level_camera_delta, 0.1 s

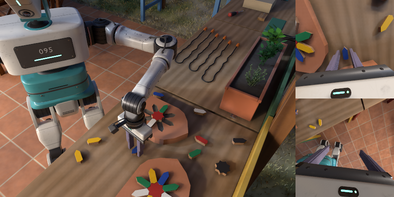R -532 465 495, 0 100 0, -92 0 -39, 128. L -36 776 510, 0 100 0, -73 0 68, 40. Base. Camera 1620, 1 70 72, 100 -1 0

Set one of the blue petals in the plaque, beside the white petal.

L500502500500500500474 B500500500
